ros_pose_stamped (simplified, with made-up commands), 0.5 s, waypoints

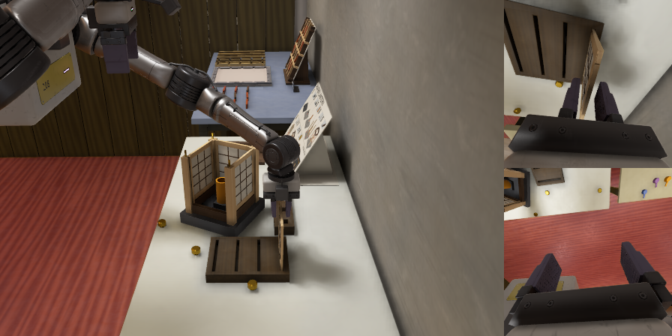R 319 -227 642, 0 0 -100, 9 -100 0, 94. L 621 9 170, 0 0 -100, 100 2 0, 26. Base. Camera 577 -1088 854, -3 89 -45, 100 2 -2
right_pose: {position: {x: 0.3193, y: -0.2272, z: 0.6425}, orientation: {x: 0.999, y: 0.047, z: -0.001, w: 0.001}}
right_gripper: {position: 0.0940}
left_pose: {position: {x: 0.6215, y: 0.0091, z: 0.1699}, orientation: {x: 0.701, y: 0.713, z: 0.002, w: 0.000}}
left_gripper: {position: 0.0259}
base: {forward: 0.0000, left: 0.0000, turn_left: 0.000}

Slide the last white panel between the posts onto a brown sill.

right_pose: {position: {x: 0.3194, y: -0.2270, z: 0.6425}, orientation: {x: 0.999, y: 0.047, z: -0.001, w: 0.001}}
left_pose: {position: {x: 0.6218, y: 0.0095, z: 0.1705}, orientation: {x: 0.701, y: 0.713, z: 0.003, w: 0.000}}
left_gripper: {position: 0.0011}
base: {forward: 0.0000, left: -0.0002, turn_left: 0.000}
